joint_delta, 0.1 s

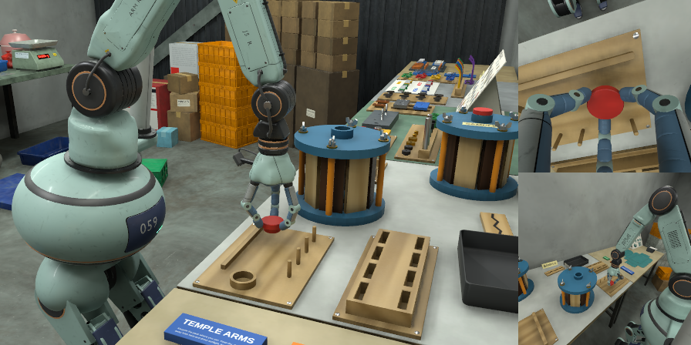R joints -5 22 131 -1 20 -38, 342 30 57, -1 0 -100, 72 70 0, 40, tips 0 -27 145, 24 15 146, -25 14 145. Torso joints 270. Base. Camera 698 -905 516, -36 87 -33, 92 38 0

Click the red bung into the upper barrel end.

R493428491502583504485t500535480i458475466m542476467 B500500500
